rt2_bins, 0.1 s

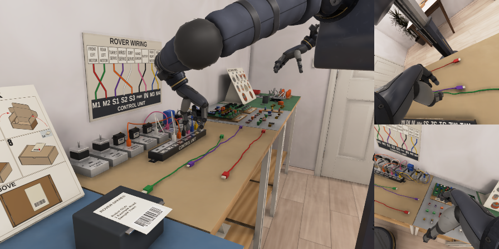R 466 -276 290, -13 31 -94, 92 39 0, 96, tips 15 -12 123, 21 106 124, 4 106 125, -13 107 122, -28 104 102. L 337 371 120, 6 2 -100, 69 72 6, 9, tips 15 -30 124, 15 -64 126, 6 -43 74, -10 -41 66, -22 -39 60. Base. Camera -299 826 335, 80 -54 -25, -55 -83 2

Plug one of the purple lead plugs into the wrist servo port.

0 128 128 128 128 128 128 0 128 128 128 128 128 128 128 128 128 128 128 128 128 128 128 125 131 119 134 137 112 231 128 128 128 128 128 128 128 128 128 128 128 128 128 128 128 128 128 128
